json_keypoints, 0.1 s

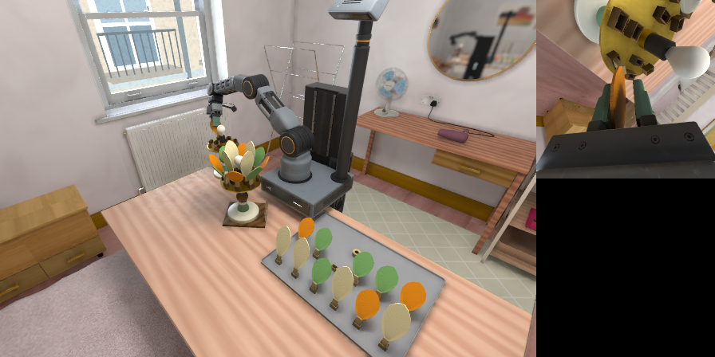R 130 -509 1053, 40 41 -82, 25 81 53, 22. Base. Camera 859 657 1573, -58 -61 -54, -72 70 -1
{"arm": {"points": [81.3, -557.2, 1151.9, 124.5, -525.6, 1042.4, 135.2, -491.5, 1064.6]}, "base": [0.0, 0.0, 0.000]}

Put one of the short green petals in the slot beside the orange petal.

{"arm": {"points": [79.9, -559.6, 1150.7, 123.0, -527.8, 1041.3, 133.7, -493.7, 1063.5]}}
